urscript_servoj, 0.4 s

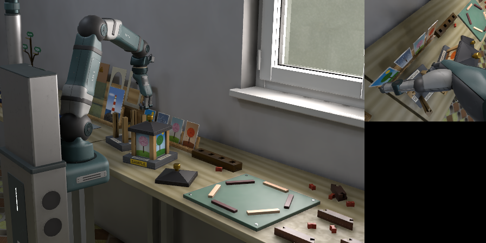R joints -28 16 97 67 117, 488 255 174, -2 60 -80, 2 -80 -60, 62, tips 82 -9 104, 23 67 97, 5 70 104. Torso joints 496. Base. Camera -761 -1630 710, 60 76 -26, 79 -62 1
servoj([-0.4913, 0.2793, 1.6983, 1.1685, 2.0386])
rq_move(90)
set_thumb([0.082, -0.009, 0.104])
set_index([0.023, 0.067, 0.097])
set_middle([0.005, 0.070, 0.104])
set_torso([0.496])
set_base([0.000, 0.000, 0.0000])

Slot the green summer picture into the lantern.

servoj([-0.4852, 0.4326, 1.4914, 1.2229, 1.4863])
rq_move(76)
set_thumb([0.052, -0.014, 0.118])
set_index([0.023, 0.067, 0.098])
set_base([0.000, 0.000, 0.0005])
